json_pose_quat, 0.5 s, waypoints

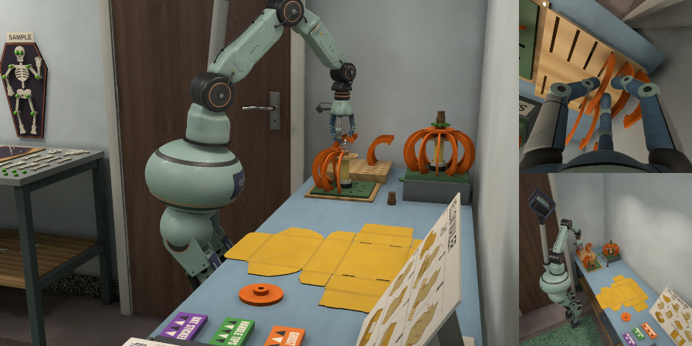R 391 334 913, -1 -3 -100, 16 99 -3, 20, tips 0 -18 146, 16 9 146, -15 9 146. Base. Camera 447 -1857 1307, -16 96 -24, 99 17 -1
{"arm": {"position": [0.391, 0.334, 0.913], "rotation": [0.003, -0.078, -0.997, 0.016], "gripper": 0.020, "thumb": [0.000, -0.018, 0.146], "index": [0.016, 0.009, 0.146], "middle": [-0.015, 0.009, 0.146]}, "base": [0.000, 0.000, 0.000]}

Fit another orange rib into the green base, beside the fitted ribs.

{"arm": {"gripper": 0.010, "thumb": [0.000, -0.011, 0.147], "index": [0.011, 0.006, 0.146], "middle": [-0.012, 0.007, 0.146]}}
